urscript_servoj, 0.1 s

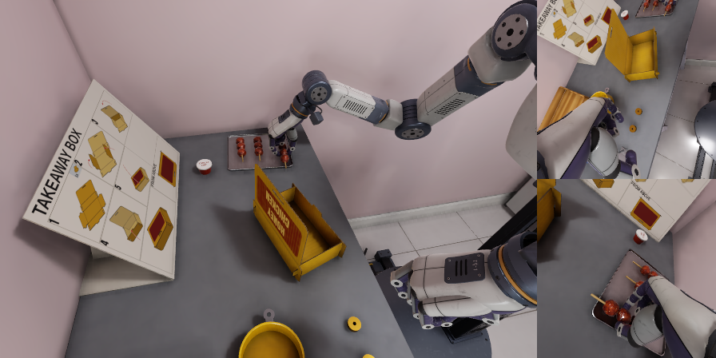R joints 0 27 18 106 28 -83 0, 467 -438 20, -12 2 -99, 98 -15 -12, 9, tips 15 29 124, 15 63 125, 7 44 70, -10 40 62, -21 40 56. L joints 72 47 -71 129 71 -87 40, 401 119 192, -24 20 -95, -74 60 31, 32, tips 15 -15 108, 16 -79 109, 6 -44 74, -10 -40 66, -21 -39 59. Torso joints 719. Base. Camera 672 202 593, -17 -67 -72, -97 23 1
servoj([-0.0015, 0.4767, 0.3185, 1.8534, 0.4961, -1.4443, -0.0016]) # right
rq_move(231) # right
set_thumb([0.015, 0.029, 0.124]) # right
set_index([0.015, 0.063, 0.125]) # right
set_middle([0.007, 0.044, 0.070]) # right
set_ring([-0.010, 0.040, 0.062]) # right
set_little([-0.021, 0.040, 0.056]) # right
servoj([1.2490, 0.8203, -1.2475, 2.2593, 1.2401, -1.5196, 0.6946]) # left
rq_move(170) # left
set_thumb([0.015, -0.015, 0.108]) # left
set_index([0.016, -0.079, 0.109]) # left
set_middle([0.006, -0.044, 0.074]) # left
set_ring([-0.010, -0.040, 0.066]) # left
set_little([-0.021, -0.039, 0.059]) # left
set_torso([0.719])
set_base([0.000, 0.000, 0.0000])

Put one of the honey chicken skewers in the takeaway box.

servoj([-0.0008, 0.4769, 0.3181, 1.8525, 0.4961, -1.4445, -0.0018]) # right
rq_move(255) # right
set_thumb([0.016, 0.042, 0.120]) # right
set_index([0.017, 0.051, 0.121]) # right
set_middle([0.007, 0.044, 0.067]) # right
set_ring([-0.010, 0.040, 0.059]) # right
set_little([-0.021, 0.040, 0.054]) # right
rq_move(169) # left
set_index([0.015, -0.080, 0.109]) # left
set_middle([0.006, -0.044, 0.075]) # left
set_base([0.000, 0.000, 0.0001])
